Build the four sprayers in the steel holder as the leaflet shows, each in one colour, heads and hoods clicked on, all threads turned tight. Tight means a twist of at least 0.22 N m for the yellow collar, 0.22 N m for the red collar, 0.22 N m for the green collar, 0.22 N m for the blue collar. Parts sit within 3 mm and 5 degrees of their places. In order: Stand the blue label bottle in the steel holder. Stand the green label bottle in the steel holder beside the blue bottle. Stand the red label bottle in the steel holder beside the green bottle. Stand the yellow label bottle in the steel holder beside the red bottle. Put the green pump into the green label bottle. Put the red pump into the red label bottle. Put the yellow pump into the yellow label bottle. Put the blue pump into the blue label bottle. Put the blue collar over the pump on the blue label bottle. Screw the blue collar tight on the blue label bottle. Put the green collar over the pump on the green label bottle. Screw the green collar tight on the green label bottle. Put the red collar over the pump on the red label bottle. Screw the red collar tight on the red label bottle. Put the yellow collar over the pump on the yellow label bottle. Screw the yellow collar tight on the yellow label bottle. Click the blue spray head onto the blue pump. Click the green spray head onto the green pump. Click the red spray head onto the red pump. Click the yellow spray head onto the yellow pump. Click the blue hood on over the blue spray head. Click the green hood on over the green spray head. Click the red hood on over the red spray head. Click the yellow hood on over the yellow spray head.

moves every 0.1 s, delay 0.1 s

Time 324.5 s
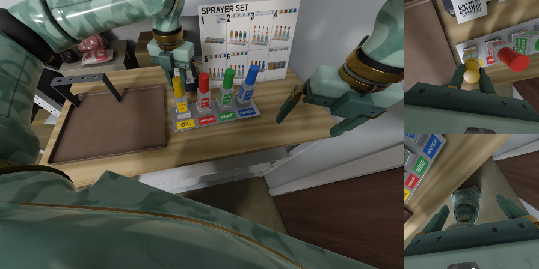C560 R561565293500600500595500469110e621513251 L479575339500600501596500472033e411532319 E518560

L500496499
L500497499
hold
hold
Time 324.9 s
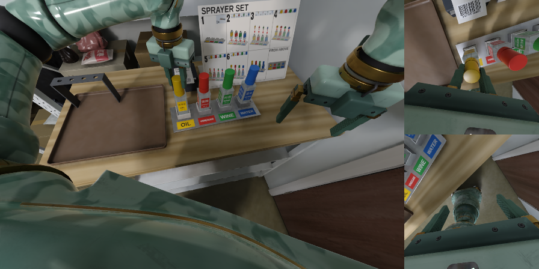C560 R561565293500600500595500469110e621513252 L479574339500600501596500472033e411531319 E518560

hold
L500503499
L500505499500500500515
hold
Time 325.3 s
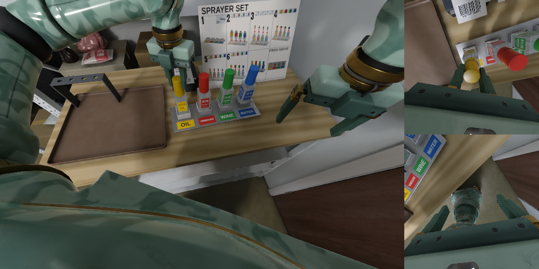C560 R561565293500600500595500469110e621513252 L479575339500600501596500472034e411531319 E518560

L499500500
L499500500
L500499500
L500495499
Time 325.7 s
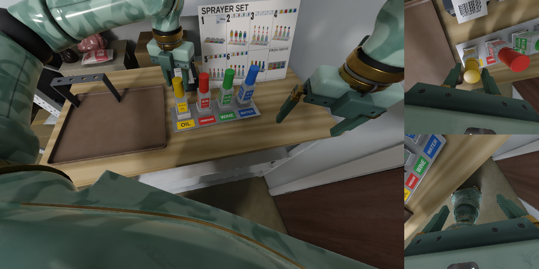C560 R561565293500600500595500469110e621513252 L479576339500600500596500472048e411532319 E518560

L500488499
L500477498
L501468494500500500523e504481500
L504464483e504478499
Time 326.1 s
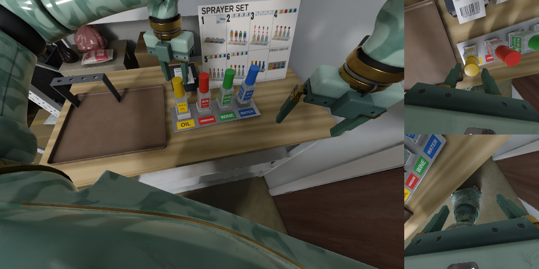C560 R561565293500600500595500469110e621513251 L479568338500600501596500472050e411528319 E518560

L506463472
L507470468
L507479470
L505486478
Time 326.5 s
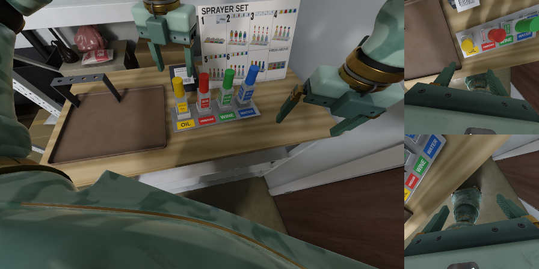C560 R561565293500600500595500469110e620513252 L482554327501600501596500472071e412517318 E518560

L502491487
L501496494
hold
hold
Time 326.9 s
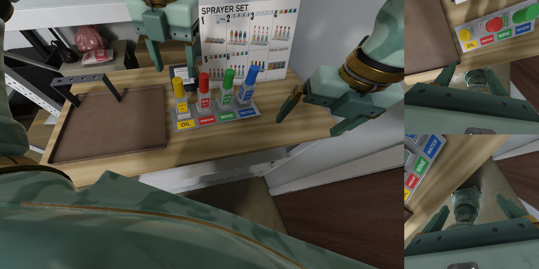C560 R561565293500600500595500469110e621513252 L484551322501600501596500472071e413513317 E518560

hold
hold
hold
hold
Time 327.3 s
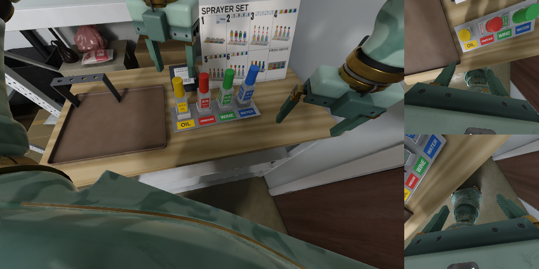C560 R561565293500600500595500469110e621513252 L484551322501600501596500472071e413513317 E518560

hold
hold
hold
hold
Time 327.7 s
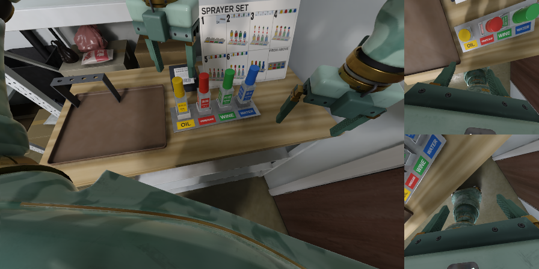C560 R561565293500600500595500469110e620513252 L484551322501600501596500472071e413513317 E518560

done
